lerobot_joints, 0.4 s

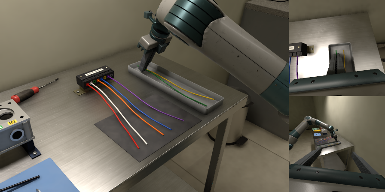R joints 81 44 -26 99 -62 80 -8, 578 -169 308, 18 93 -32, 97 -23 -12, 128. L joints -39 136 31 96 -78 56 56, 699 434 34, 39 13 -91, 31 -95 0, 3. Torso joints 466. Base. Camera -176 893 542, 74 -40 -55, -46 -89 3
{"right_j1.pos": 80.8, "right_j2.pos": 44.4, "right_j3.pos": -26.3, "right_j4.pos": 98.6, "right_j5.pos": -62.1, "right_j6.pos": 79.7, "right_j7.pos": -7.9, "right_grip.pos": 100, "left_j1.pos": -39.0, "left_j2.pos": 135.8, "left_j3.pos": 31.0, "left_j4.pos": 96.0, "left_j5.pos": -77.8, "left_j6.pos": 55.8, "left_j7.pos": 55.7, "left_grip.pos": 2, "t1.pos": 466.0, "forward.pos": 0.0, "left.pos": 0.0, "turn_left.pos": 0.0}

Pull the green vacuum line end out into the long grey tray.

{"right_j1.pos": 80.8, "right_j2.pos": 44.3, "right_j3.pos": -26.3, "right_j4.pos": 98.6, "right_j5.pos": -62.1, "right_j6.pos": 79.7, "right_j7.pos": -7.9, "right_grip.pos": 100, "left_j1.pos": -39.6, "left_j2.pos": 135.6, "left_j3.pos": 30.8, "left_j4.pos": 96.4, "left_j5.pos": -78.5, "left_j6.pos": 55.1, "left_j7.pos": 56.2, "left_grip.pos": 0, "t1.pos": 466.0, "forward.pos": 0.0, "left.pos": -0.1, "turn_left.pos": 0.0}
